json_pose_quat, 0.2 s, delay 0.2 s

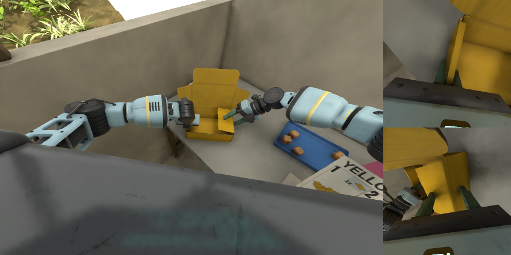R 541 -115 84, -5 65 -75, 5 -75 -66, 62. L 529 94 21, 37 3 -93, 7 -100 0, 9. Base. Camera 129 12 590, 56 9 -83, 16 -99 0
{"right": {"position": [0.541, -0.115, 0.084], "rotation": [0.350, -0.936, -0.031, 0.017], "gripper": 0.062}, "left": {"position": [0.529, 0.094, 0.021], "rotation": [0.007, -0.981, -0.034, -0.189], "gripper": 0.009}, "base": [0.000, 0.000, 0.000]}

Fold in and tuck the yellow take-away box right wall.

{"right": {"position": [0.541, -0.114, 0.074], "rotation": [0.250, -0.968, -0.033, 0.018], "gripper": 0.051}, "left": {"position": [0.529, 0.092, 0.012], "rotation": [0.006, -0.981, -0.031, -0.191], "gripper": 0.007}}
